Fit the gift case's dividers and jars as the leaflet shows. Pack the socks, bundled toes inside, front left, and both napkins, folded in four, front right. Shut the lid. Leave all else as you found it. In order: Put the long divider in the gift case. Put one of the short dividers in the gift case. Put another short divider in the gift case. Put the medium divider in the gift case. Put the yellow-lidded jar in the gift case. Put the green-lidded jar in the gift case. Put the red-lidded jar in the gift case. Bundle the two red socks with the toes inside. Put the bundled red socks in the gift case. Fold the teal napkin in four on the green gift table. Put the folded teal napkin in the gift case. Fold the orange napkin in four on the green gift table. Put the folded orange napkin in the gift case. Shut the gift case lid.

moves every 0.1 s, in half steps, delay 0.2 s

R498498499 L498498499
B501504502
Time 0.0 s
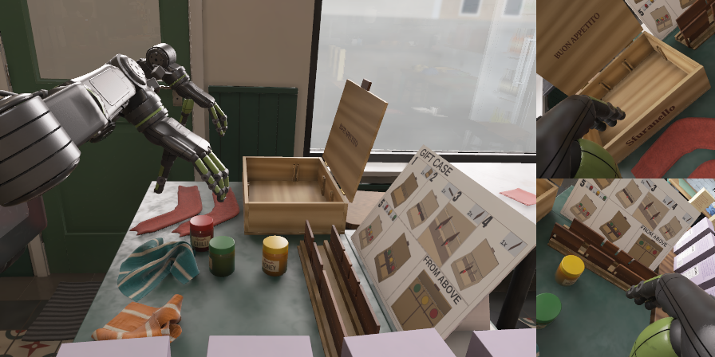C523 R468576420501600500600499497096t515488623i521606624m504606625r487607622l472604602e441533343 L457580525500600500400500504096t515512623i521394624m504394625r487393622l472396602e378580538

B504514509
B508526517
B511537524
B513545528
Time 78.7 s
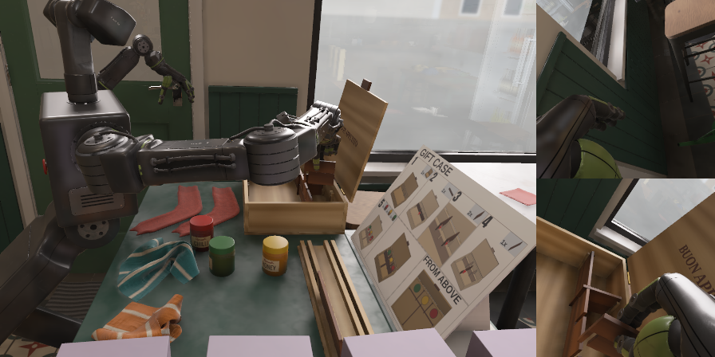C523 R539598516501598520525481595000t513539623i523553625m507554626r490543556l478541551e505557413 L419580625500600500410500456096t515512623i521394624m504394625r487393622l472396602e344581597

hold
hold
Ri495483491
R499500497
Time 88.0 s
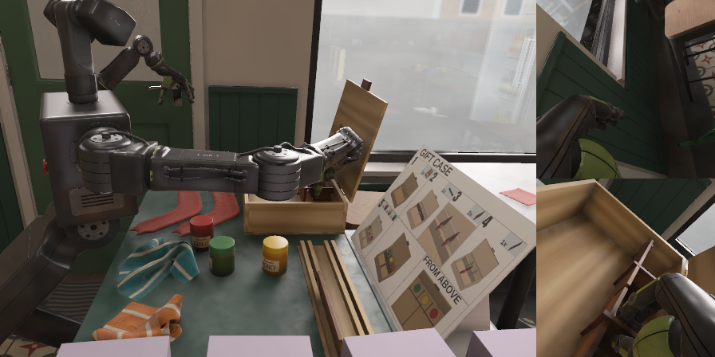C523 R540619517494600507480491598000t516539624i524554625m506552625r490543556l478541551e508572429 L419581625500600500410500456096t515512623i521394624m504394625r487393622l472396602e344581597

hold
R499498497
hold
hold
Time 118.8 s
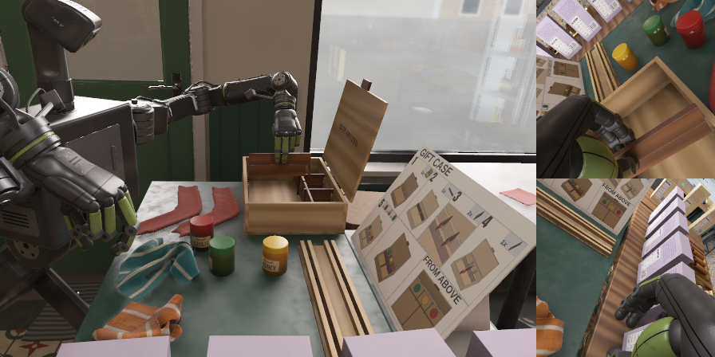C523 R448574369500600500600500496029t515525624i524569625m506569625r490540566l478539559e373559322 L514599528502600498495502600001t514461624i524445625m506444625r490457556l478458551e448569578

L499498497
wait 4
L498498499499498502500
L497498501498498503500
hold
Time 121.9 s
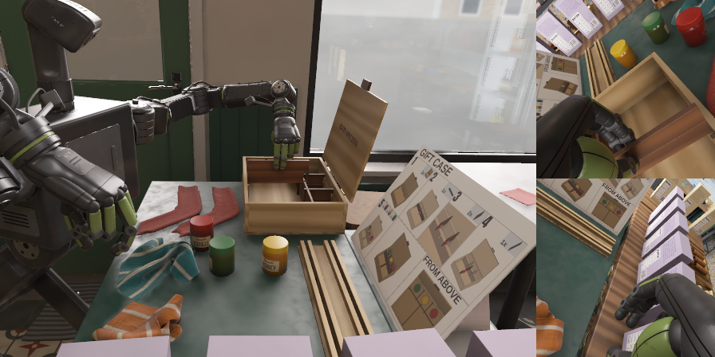C523 R448574369500600500600500496029t515525624i524569625m506569625r490540566l478539559e373559322 L513604528500600496492504600001t515461624i524445625m506445625r490457556l478458551e446569579

L500510500t505487495
L498508499
L498508499
L499510497
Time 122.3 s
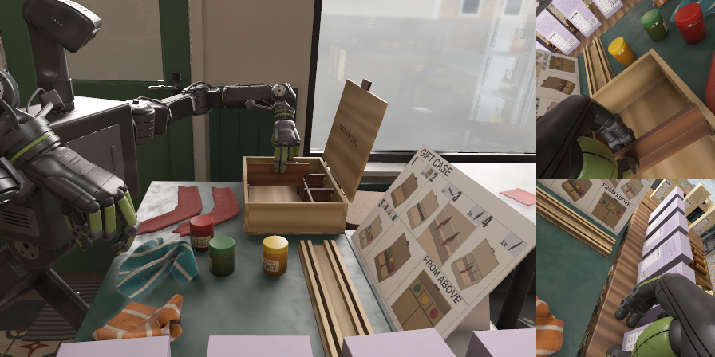C523 R448574369500600500600500496029t515525624i524569625m506569625r490540566l478539559e373559322 L513607528500600496492504600001t515461624i524445625m506445625r490457556l478458551e446569579

L501510498
L500508500
L500508500
L498510499
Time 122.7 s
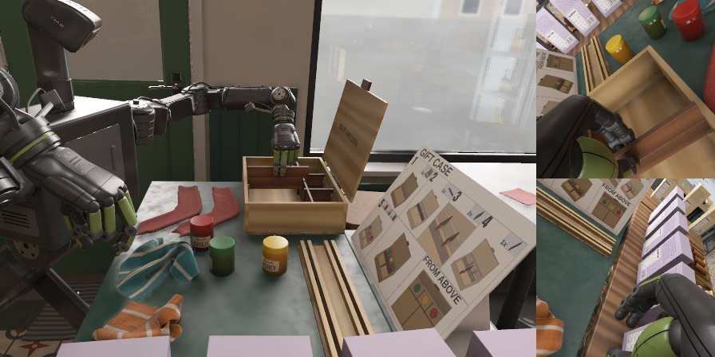C523 R448574369500600500600500496029t515525624i524569625m506569625r490540566l478539559e373559322 L513610528500600496493504600001t515461624i524445625m506445625r490457556l478458551e446569579

L499510497
L501508498
L500508500
L500510500
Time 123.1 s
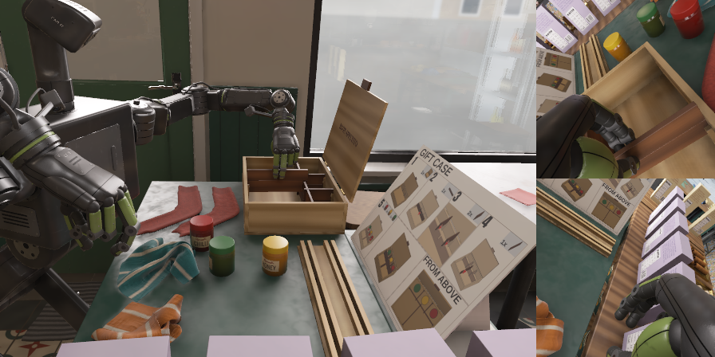C523 R448574369500600500600500496029t515525624i524569625m506569625r490540566l478539559e373559322 L513612528500600496492504600001t515461624i524445625m506445625r490457556l478458551e446569579

L500510500i498509497
L500498500
hold
hold
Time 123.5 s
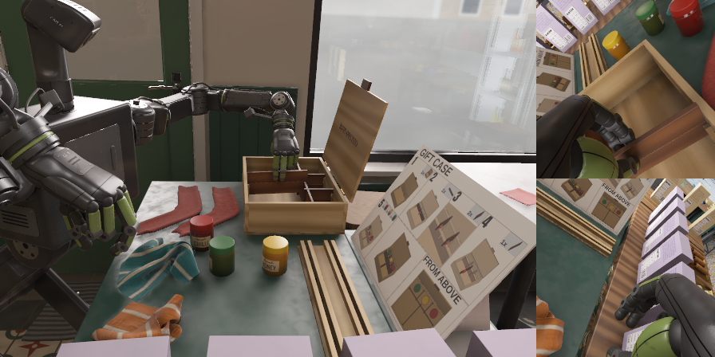C523 R448574368500600500600500496029t515525624i524569625m506569625r490540566l478539559e373559322 L513613528500600496492504600001t515461624i524445625m506445625r490457556l478458551e445569579

hold
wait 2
Lt503487496i498508496m500505498
L501498498499500502500
hold
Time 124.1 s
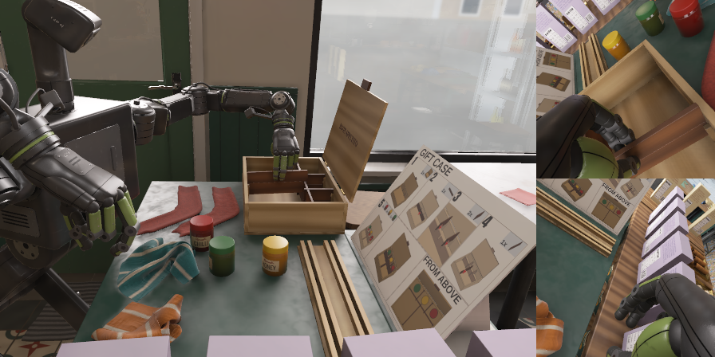C523 R448574368500600500600500496029t515525624i524569625m506569625r490540566l478539559e373559322 L513613528500600496492504600001t516461624i523445625m506445625r490457556l478458551e445569579

L501496498499502502500
L501496498
L503496499
L503496499499500502500
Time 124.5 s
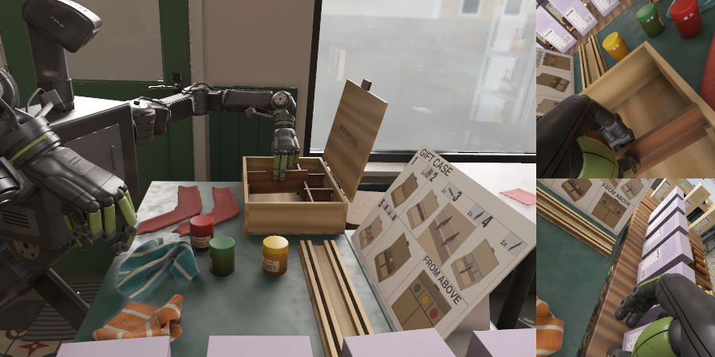C523 R448574369500600500600500496029t515525624i524569625m506569625r490540566l478539559e373559322 L513613528498600495493505600001t516461624i523445625m506445625r490457556l478458551e446569579

L501494498
L501496498499500502500
L500496500
hold
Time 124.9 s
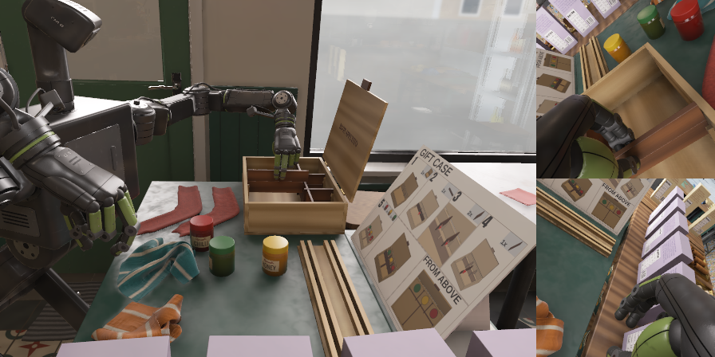C523 R448574369500600500600500496029t515525624i524569625m506569625r490540566l478539559e373559322 L514612528498600495493505600001t516461624i523445625m506445625r490457556l478458551e447569578

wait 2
L501498498
L501500498
L501504498t502487495i499508497
L498508499499502502500
L498508499
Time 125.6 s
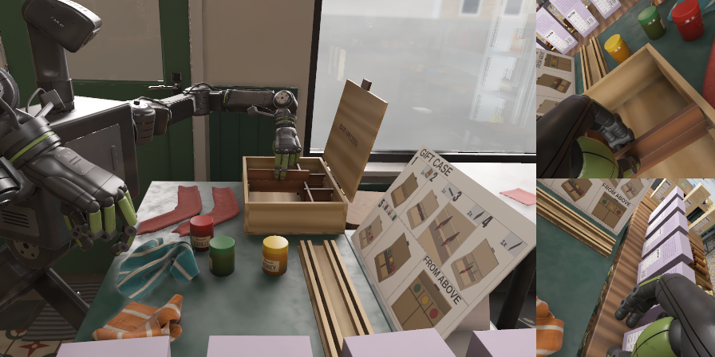C523 R448574369500600500600500496029t515525624i524569625m506569625r490540566l478539559e373559322 L514612528497600494493505600001t516461624i523445625m506445625r490457556l478458551e447569578

L500508500500500500500
L501508498
L498508499
L498508499
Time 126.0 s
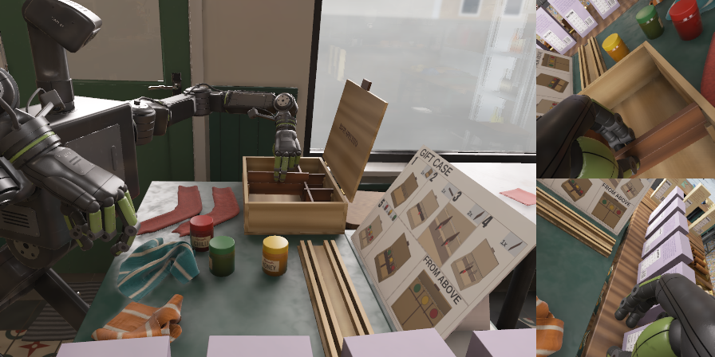C523 R448574369500600500600500496029t515525624i524569625m506569625r490540566l478539559e373559322 L514614528496600494494506600001t515461624i524445625m506445625r490457556l478458551e447570578

L501508498
L501508498
L498508499
L498508499
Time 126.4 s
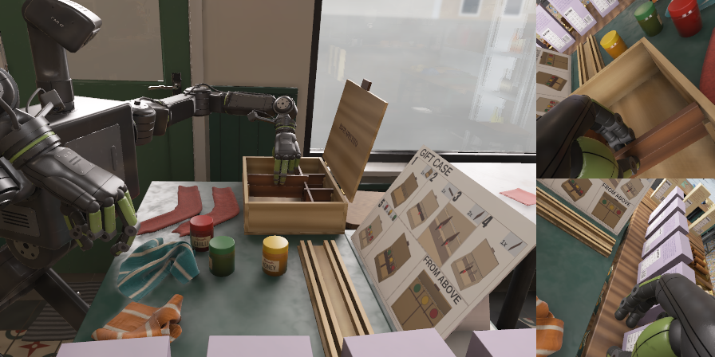C523 R448574369500600500600500496029t515525624i524569625m506569625r490540566l478539559e373559322 L514616528497600494494506600001t515461624i524445625m506445625r490457556l478458551e447570578

L500508500
L501508498
L501508498
L498508499
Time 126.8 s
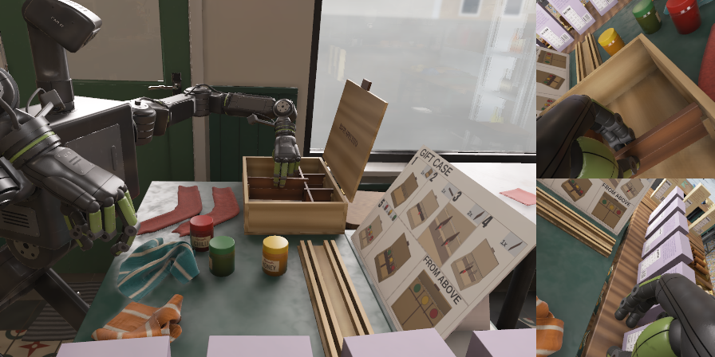C523 R448574369500600500600500496029t515525624i524569625m506569625r490540566l478539559e373559322 L514619528497600494494506600001t515461624i524445625m506445625r490457556l478458551e447570578

L498508499
L500508500
L501506498
L500498500
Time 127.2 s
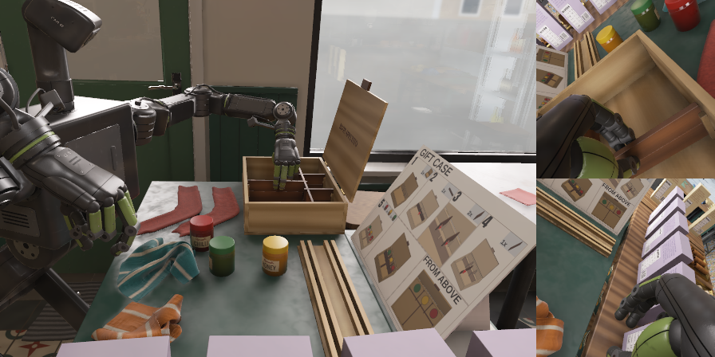C523 R448574369500600500600500496029t515525624i524569625m506569625r490540566l478539559e373559322 L514621528497600494494506600001t516461624i524445625m506445625r490457556l478458551e447570578

L500498500
hold
hold
hold
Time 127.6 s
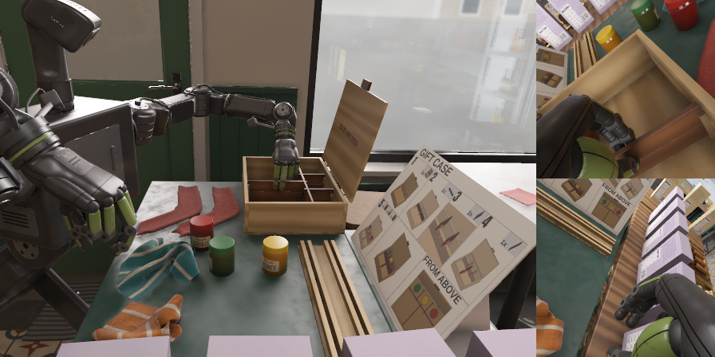C523 R448574368500600500600500496029t515525624i524569625m506569625r490540566l478539559e373559322 L514621528497600494494506600001t516461624i524445625m506445625r490457556l478458551e447570578

hold
Lt501489496i498507497m500504498
Lt501495499i499503499m500502499
Lt500501500i500499500m500499500
Lt500503500i500497500m500497500
Lt500504500i500495500m500495500
Lt500512500i500488500m500488500r500502504l501502502
Li500490500m500490500l501503503
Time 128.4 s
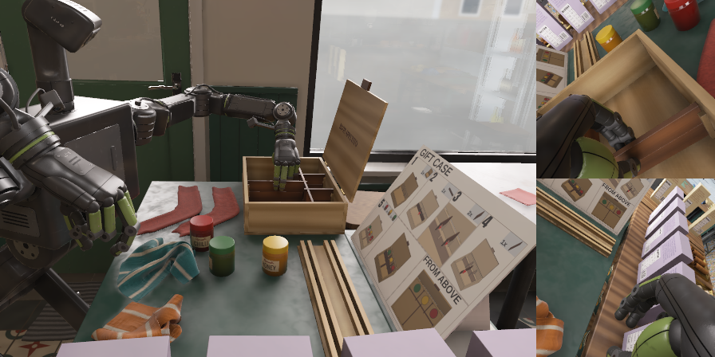C523 R448574368500600500600500496029t515525624i524569625m506569625r490540566l478539559e373559322 L514621528497600494494506600006t515463624i523443625m507442625r490457556l478458551e447570578

Lt500507500r500502507l500501505
Ll500501504
Lr500500504
Ll500500502
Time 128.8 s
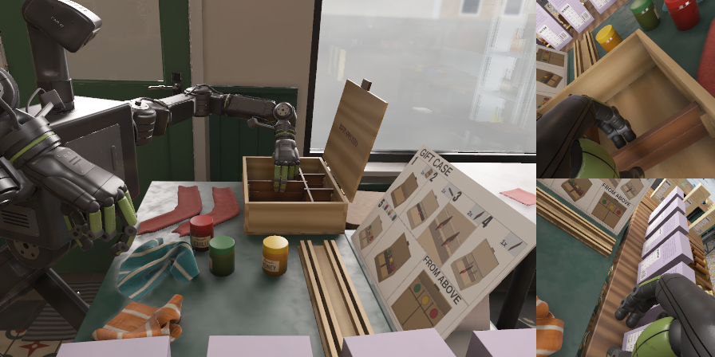C523 R448574369500600500600500496029t515525624i524569625m506569625r490540566l478539559e373559322 L514621528497600494494506600027t515474624i523432625m507432625r490460562l478461555e447570578

Lr500500502
Ll501500502
Ll501500502
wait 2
L500480500
L500460500
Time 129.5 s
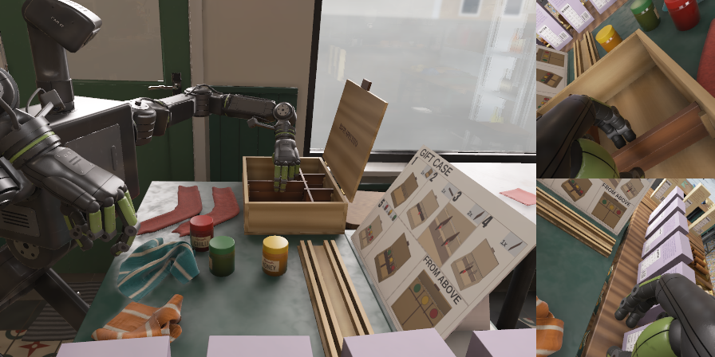C523 R448574369500600500600500496029t515525624i524569625m506569625r490540566l478539559e373559322 L514621528497600494494506600028t515474624i523432625m507431625r490460566l479461560e447570578

L498450499
L499448497
L499464497
hold
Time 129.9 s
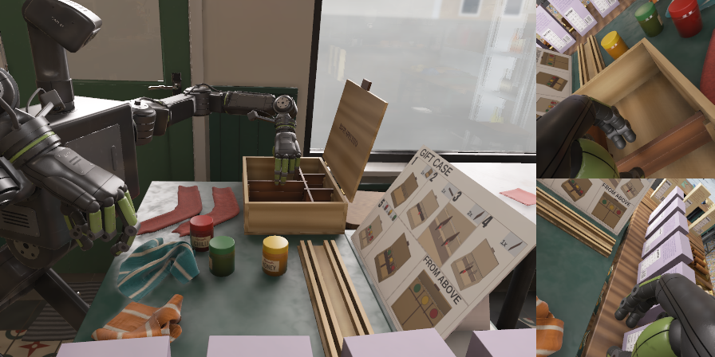C523 R448574369500600500600500496029t515525624i524569625m506569625r490540566l478539559e373559322 L514614528497600494494506600028t515474624i523432625m507431625r490460566l479461560e447570578

L500498500
hold
Lt500505500i500496500m500496500
L498494492501500498500t500516500i500484500m500484500
L498488482502500497500t500527500i500473500m500473500
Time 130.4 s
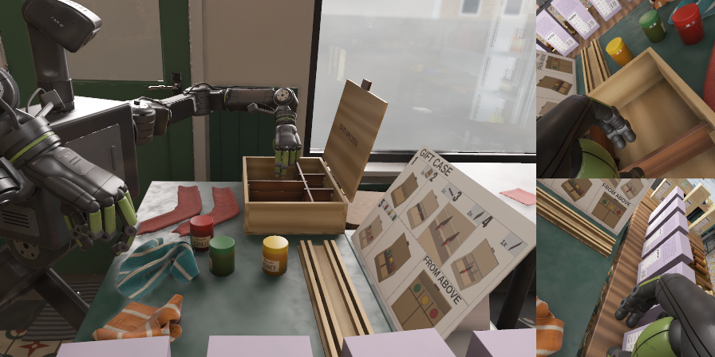C523 R448574369500600500600500496029t515525624i524569625m506569625r490540566l478539559e373559322 L514610528497600494494506600028t515474624i523432625m507431625r490460566l479461560e447569578

L494478465503498492500t500523500i500478500m499477500
L491472451505498489500i500488500
L489466440506498487500i500496500
L488462430506498487500
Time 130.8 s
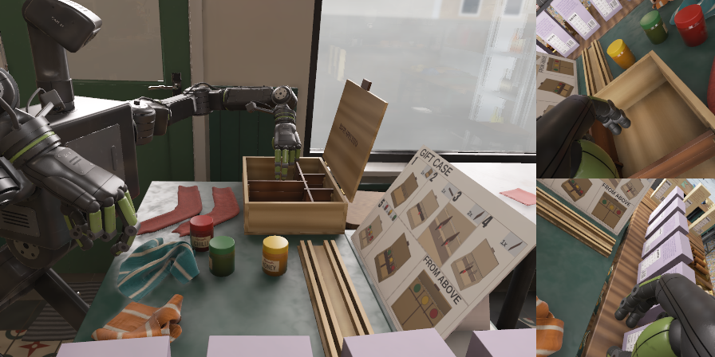C523 R448574369500600500600500496029t515525624i524569625m506569625r490540566l478539559e373559322 L513607524500600495493505600077t515499625i524407625m507406626r490460566l479461560e447569578

L489470429505500489500
L493478426504500491500
L495486423501500491500
L496494421500500493500
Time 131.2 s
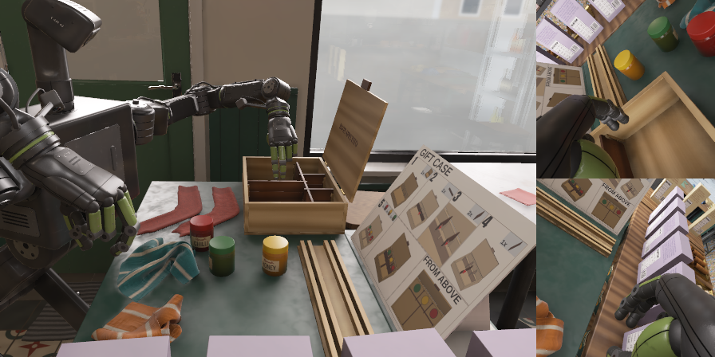C523 R448574368500600500600500496029t515525624i524569625m506569625r490540566l478539559e373559322 L511600510509600500493501600086t515504624i524403625m506402625r490460566l479461560e450569577

L496498421500500493500
L496498421500500493500e546502473
L496500421500500493500e548496470
L496500421500500493500
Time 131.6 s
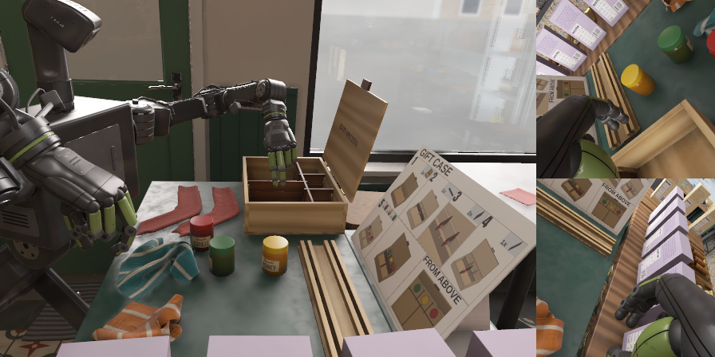C523 R448574368500600500600500496029t515525624i524569625m506569625r490540566l478539559e373559322 L511599493515599501493500600086t515504624i524403625m506402625r490460566l479461560e459570572

L496498421499500494500
L496500421501500496500
L496500421502500494500
L495498423500500493500
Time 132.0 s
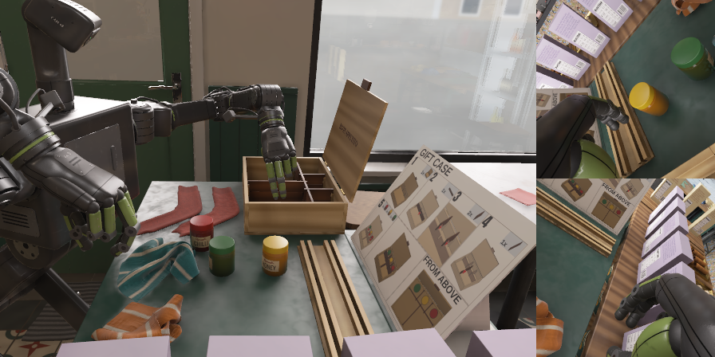C523 R448574368500600500600500496029t515525624i524569625m506569625r490540566l478539559e373559322 L510599475520598501493500600086t515504624i524403625m506402625r490460566l479461560e470570564

L495500423500500493500
L496504426499500494500
L498514434
L500526445499500497500e527504455
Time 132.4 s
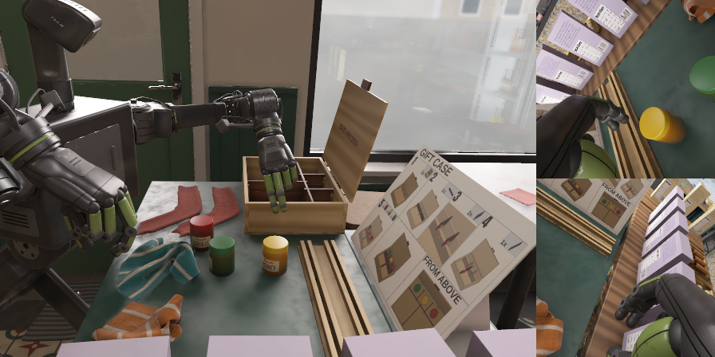C523 R448574368500600500600500496029t515525624i524569625m506569625r490540566l478539559e373559322 L509599458524597502493499600086t515504624i524403625m506402625r490460566l479461560e482570552

L499526461
L498518477
L499508490
hold
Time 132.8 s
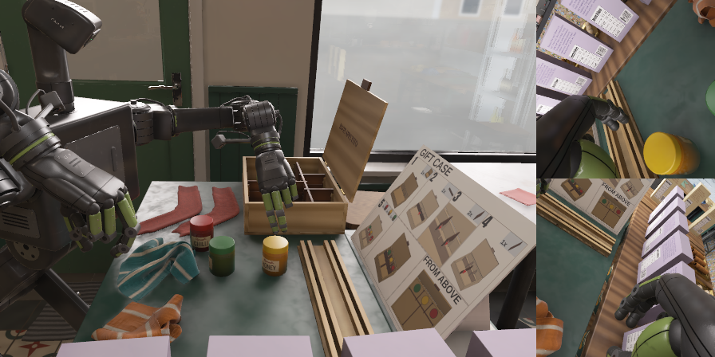C523 R448574368500600500600500496029t515525624i524569625m506569625r490540566l478539559e373559322 L509603446526597502493500600086t515504624i524403625m506402625r490460566l479461560e488572541

hold
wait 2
L498498503
L497498505
hold
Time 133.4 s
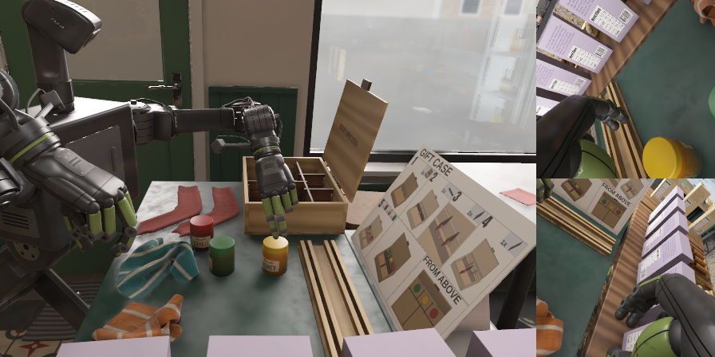C523 R448574368500600500600500496029t515525624i524569625m506569625r490540566l478539559e373559322 L509605443526597502493500600086t515504624i524403625m506402625r490460566l479461560e489572540

hold
hold
L499504502t500495500i500505500m500505500
L499512502
L499522502t500495500i500505500m500505500
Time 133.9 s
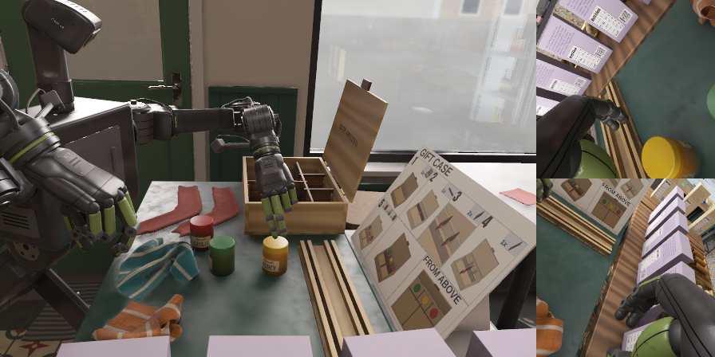C523 R448574368500600500600500496029t515525624i524569625m506569625r490540566l478539559e373559322 L509605444526597502493500600086t515504624i524403625m506402625r490460566l479461560e488572541

L501530503t500499500i500501500m501500500
L499536502t500495500i500503500m500503500l500500499
L500538500t500498500m500503500l499500500
L500536500t500495500i500503500l500500499
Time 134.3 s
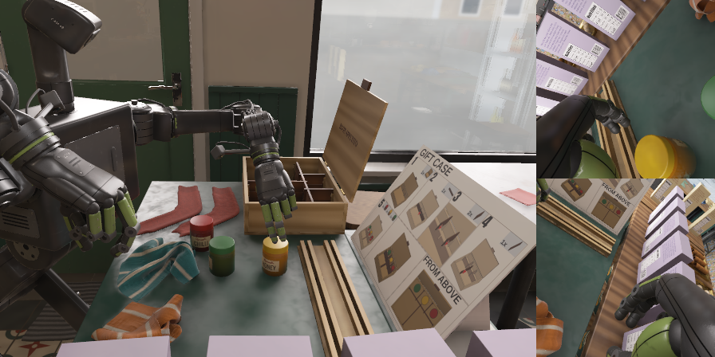C523 R448574368500600500600500496029t515525624i524569625m506569625r490540566l478539559e373559322 L509610444526597502493500600075t515498624i524408625m506408625r490460566l479461560e488575541

L499532502t499500500i500501500l500500501
L499524502t500501500l501500500
L499516502
hold
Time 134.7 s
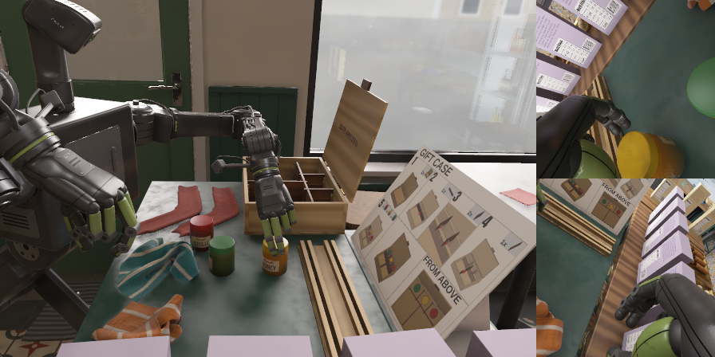C523 R448574368500600500600500496029t515525624i524569625m506569625r490540566l478539559e373559322 L509617444526597502493500600069t515494624i523411625m506410625r490460566l479461559e487579542

hold
hold
Lt500495500i500505500m500505500
hold
Li500505500m500505500
